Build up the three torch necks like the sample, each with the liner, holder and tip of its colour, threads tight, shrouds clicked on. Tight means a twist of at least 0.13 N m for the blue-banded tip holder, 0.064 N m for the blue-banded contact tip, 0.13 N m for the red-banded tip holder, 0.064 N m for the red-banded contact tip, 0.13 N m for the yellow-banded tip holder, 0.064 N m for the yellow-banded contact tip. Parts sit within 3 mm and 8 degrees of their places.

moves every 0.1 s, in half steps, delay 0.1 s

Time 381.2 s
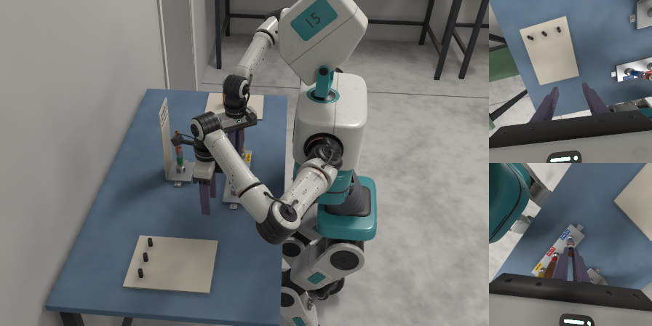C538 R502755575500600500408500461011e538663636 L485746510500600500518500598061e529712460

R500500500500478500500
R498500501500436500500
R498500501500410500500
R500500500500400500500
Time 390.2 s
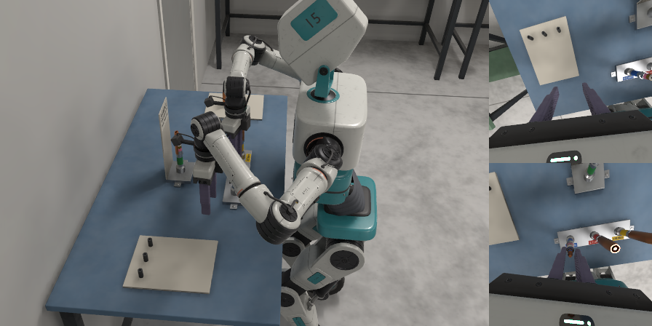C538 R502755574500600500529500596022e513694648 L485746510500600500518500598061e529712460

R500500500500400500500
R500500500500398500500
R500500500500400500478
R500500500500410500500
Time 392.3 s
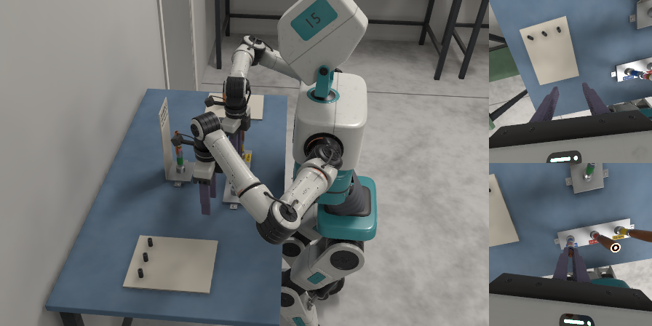C538 R502755574500600500549500587011e514694648 L485746510500600500518500598061e529712460

R499500503500608500500
R501500502500606500500e515470500
R501500502500606500500
R501500502500606500500
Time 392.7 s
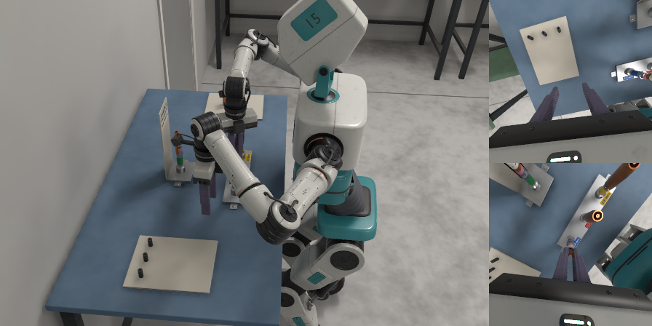C538 R502755574500600500597500523011e516688648 L485746510500600500518500598061e529712460

R501500502500606500500
R501500502500606500500
R502500504500606500500e521466493
R502500504500606500500
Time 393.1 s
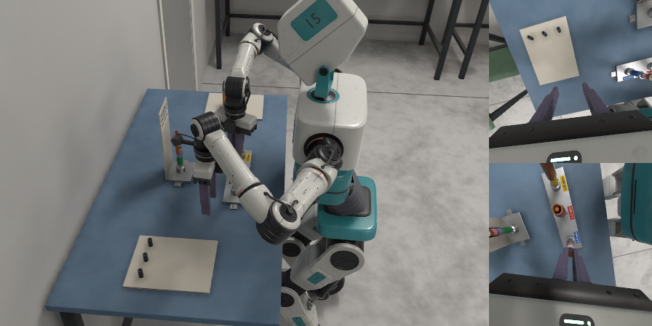C538 R502755574500600500583500445011e519682647 L485746510500600500518500598061e529712460

R502500504500606500500
R501500502502608499500
R501500502502608499500
R500500500501606502500e531464482
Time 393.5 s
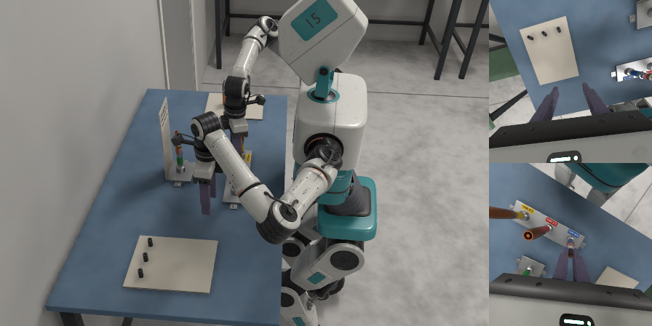C538 R502755574500600500516500401011e524675645 L485746510500600500518500598061e529712460

R499500503501606502500
R501500502500608500500
R499500503502608499500
R501500502502604499514
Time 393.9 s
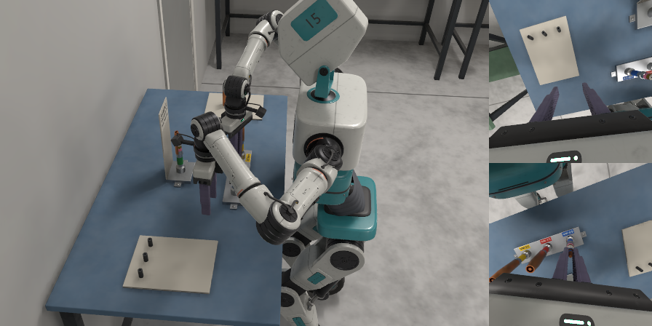C538 R502755574500600499439499421011e531668642 L485746510500600500518500598061e529712460

R501500502500588500512
R501500502500568500500
R501500502500538500500
hold
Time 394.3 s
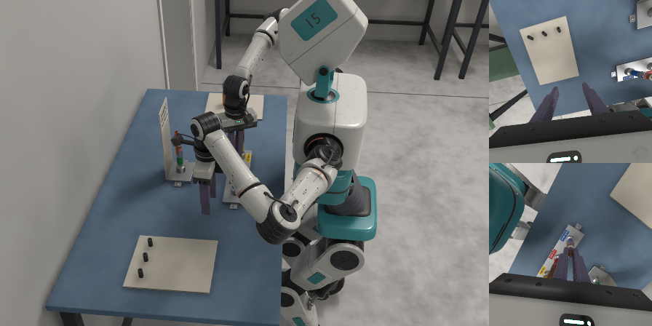C538 R502755575500600500405500469019e536664637 L485746510500600500518500598061e529712460

hold
R499500498500500500500
hold
hold
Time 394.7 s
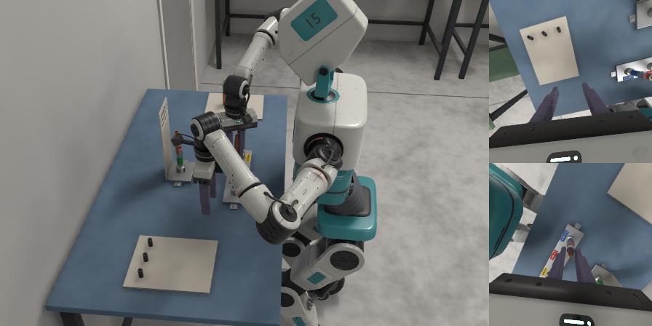C538 R502755574500600500404500471023e537663637 L485746510500600500518500598061e529712460

hold
R500478500500488500500
R501452502500476500500
R500436509500470500500
R499432522500466500517
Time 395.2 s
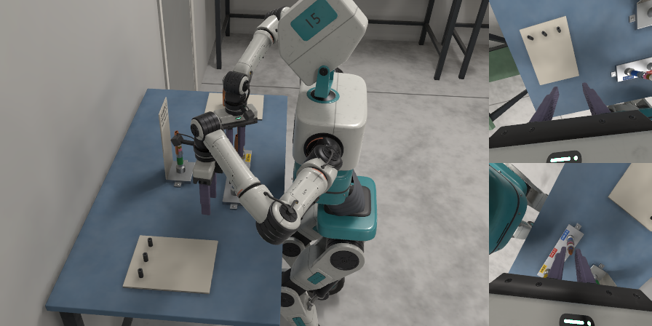C538 R502750575500600500407500463023e537663638 L485746510500600500518500598061e529712460

R495450553502464499500
R492474580502464499500e508492571
R492498598500464500500
R490512605500464500500
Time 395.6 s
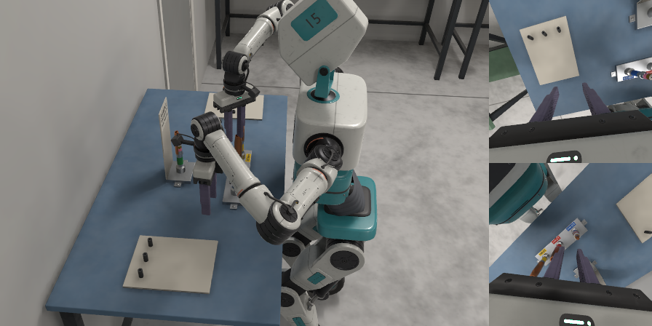C538 R501739585500600500421500439040e539661650 L485746510500600500517500598061e529712460

R491518607502464499500
R490518605502464499500
R492518604502464499500
R493520606502464499500
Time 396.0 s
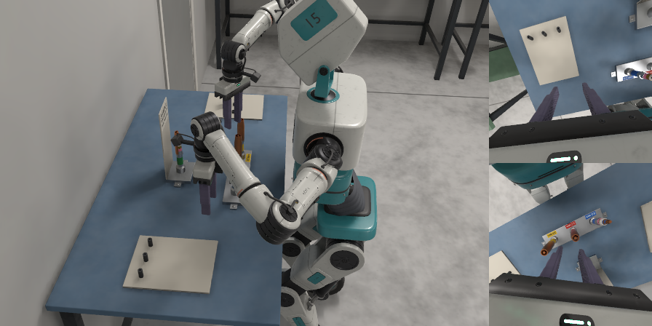C538 R499742609500600499441499419040e540665671 L485746510500600500518500598061e530712460

R490520605500464500500e525532581
R490518605502464499500
R493518606502464499500
R490518605502464499500
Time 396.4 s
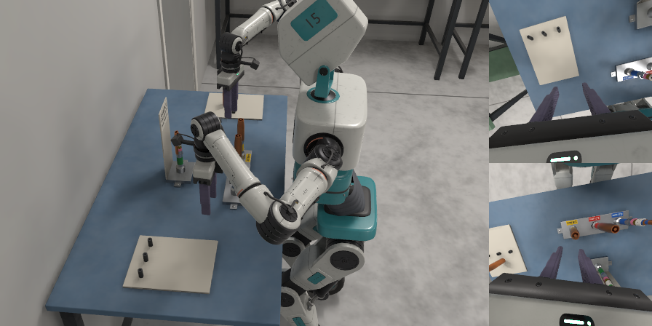C538 R497747633500600499465499406040e545672690 L485746510500600500518500598061e529712460

R490520605503464501500
R490520605501464502500
R490518605500464500500e537538549
R490518605502464499500
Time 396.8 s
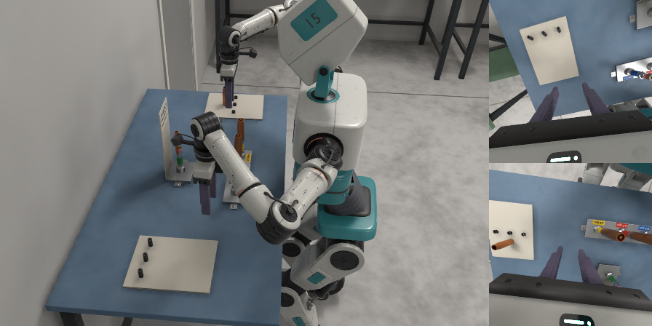C538 R495751656500600499493499400040e552683705 L485746510500600500518500598061e529712460

R490518605503464501500
R490518605503464501500
R491518607502464499500
R490520605502464499500e524528520
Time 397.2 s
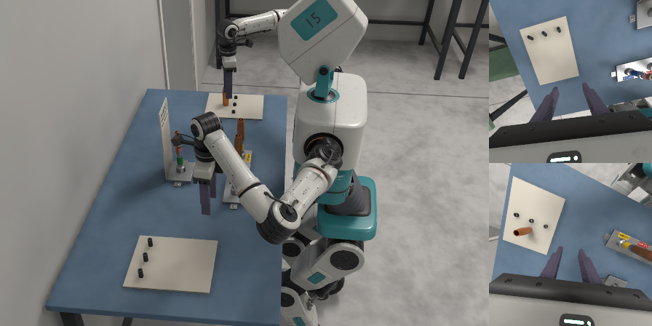C538 R493755680500600499520499402040e560692714 L485746510500600500518500598061e530712460

R490520603501464502500e520524515
R490520603501464502500e515524513
R491524603503462501500e507522510
R493526595503462501500e501518508
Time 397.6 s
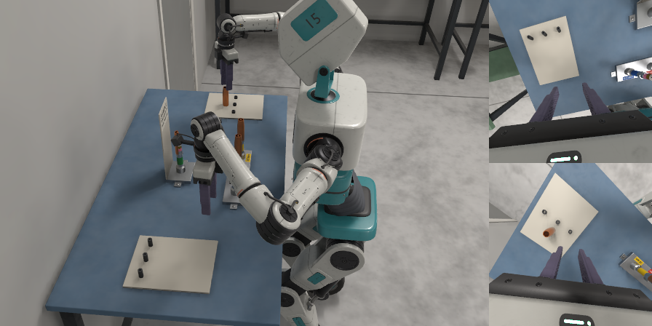C538 R491760703500600499546499411040e564698718 L485746510500600500518500598061e529712460

R493526573502466499500
R495524546503468501500
R495518522503476501500
R496512506501486502500
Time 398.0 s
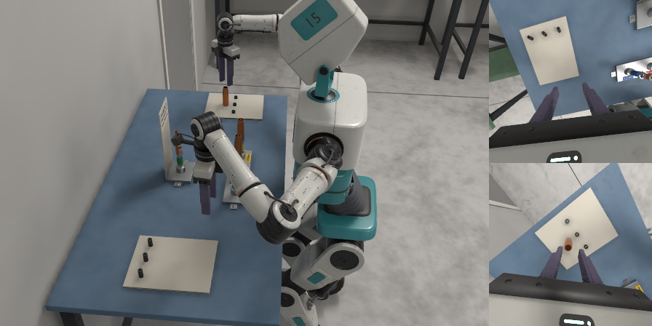C538 R489766720500600499568499427040e564702719 L485746510500600500518500598061e530712460

hold
R502502499500498500500
hold
R500500500
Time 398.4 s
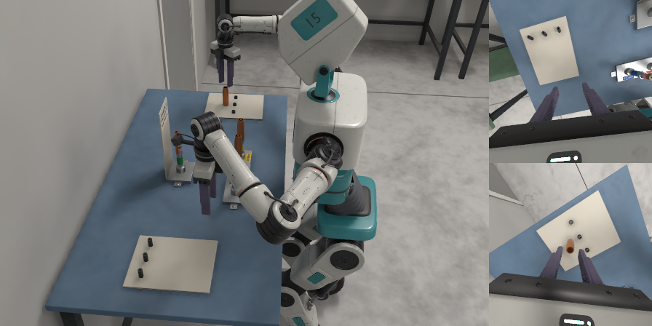C538 R489767720500600500573500432040e564703719 L485746510500600500517500598061e529712460

R500502500
R497516499
R497536499
R497556499
R500564500
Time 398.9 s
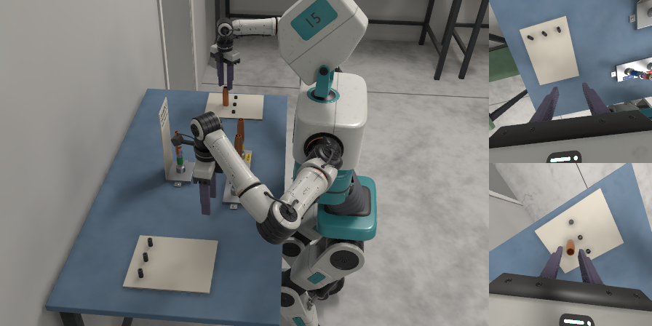C538 R489773720500600500573500432040e564704719 L485746510500600500518500598061e530712460

R500554500e502526505
R500536500
R500520500
R500510500
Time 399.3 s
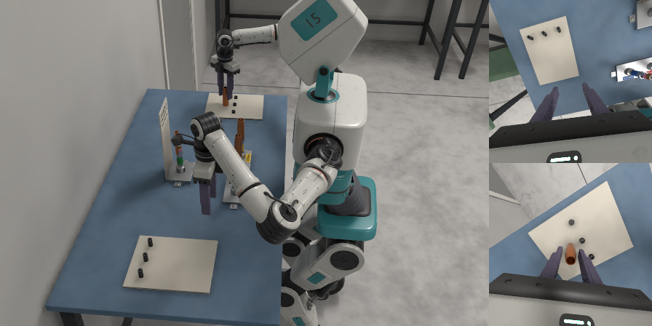C538 R489783720500600500573500432040e564709720 L485746510500600500518500598061e529712460

hold
hold
R500500500500500500460
hold
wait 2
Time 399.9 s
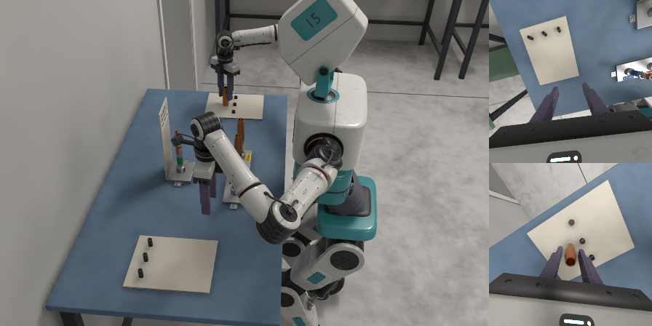C538 R489784720500600500573500432040e564709720 L485746510500600500518500598061e529712460

hold
hold
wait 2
R500478496500488500500
R500452489500476500500
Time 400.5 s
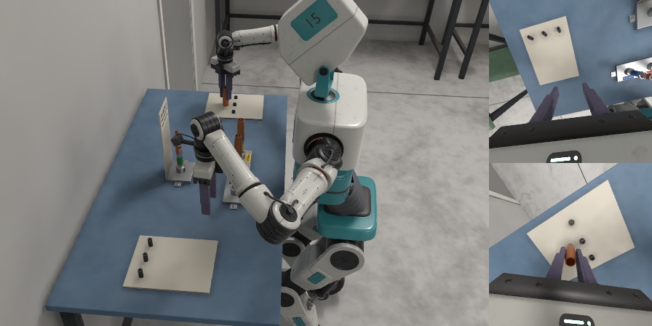C538 R489784720500600500574500433026e564709720 L485746510500600500518500598061e529712460

R502428471500470500500
R507420447502466499500
R508424424502464499500
R508434411499462498500
